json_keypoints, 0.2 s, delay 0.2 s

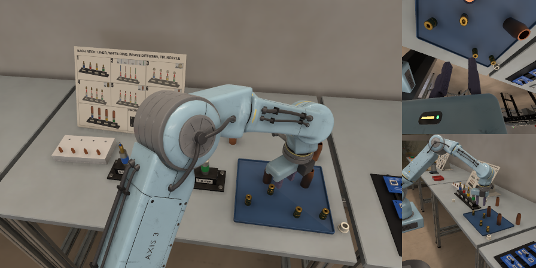R 491 -363 131, -1 0 -100, 58 -81 -1, 33. Base. Camera 48 -173 717, 71 6 -70, 6 -100 -3
{"arm": {"points": [492.0, -363.3, 250.7, 476.0, -341.4, 130.8, 506.7, -384.5, 130.5]}, "base": [0.0, 0.0, 0.000]}

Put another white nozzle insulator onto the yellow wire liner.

{"arm": {"points": [459.4, -451.8, 216.0, 438.8, -434.7, 96.0, 479.7, -468.3, 95.9]}, "base": [0.0, -0.1, 0.000]}
